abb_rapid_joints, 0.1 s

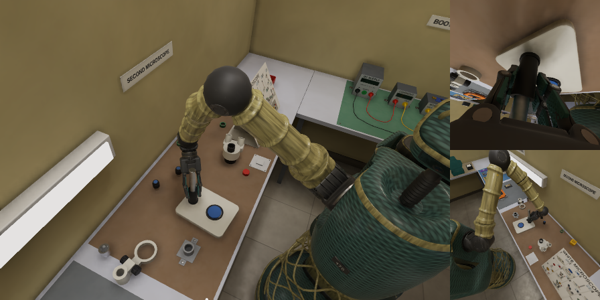R joints 141 18 -59 123 -121 70 5, 408 -555 81, 25 56 -79, -91 41 -1, 37. Torso joints 546. Base. Camera 738 6 1020, -45 -53 -72, -80 59 7
MoveAbsJ [140.7,17.6,-59.2,123.2,-121.5,70.0,4.8], vmax, fine, tool0;
g_MoveTo 36.7;
Set_torso [545.6];
Set_base [0.0,0.0,0.0];

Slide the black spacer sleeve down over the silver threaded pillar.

MoveAbsJ [140.6,17.6,-59.1,123.3,-121.4,70.0,4.8], vmax, fine, tool0;
g_MoveTo 55.9;
Set_base [-0.1,0.0,0.0];
